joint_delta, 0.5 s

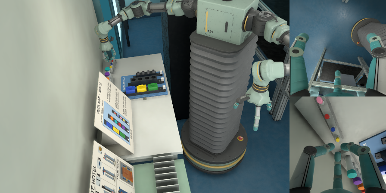R joints 56 79 -70 59 118 -89 -70, 371 -693 118, -1 0 -100, 25 97 0, 18, tips 0 -18 145, 15 8 145, -14 8 146. L joints 83 65 -75 105 -133 124 -93, 455 381 270, 0 0 -100, 0 -100 0, 142, tips 0 82 147, 71 -41 147, -71 -41 147. Torso joints 511. Base. Camera 1297 593 1136, -51 -53 -67, -65 75 -11

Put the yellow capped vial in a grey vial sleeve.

R484481456476496575462504t500499501i502501501m497502501 L498500500501500498501500 T501 B500500500
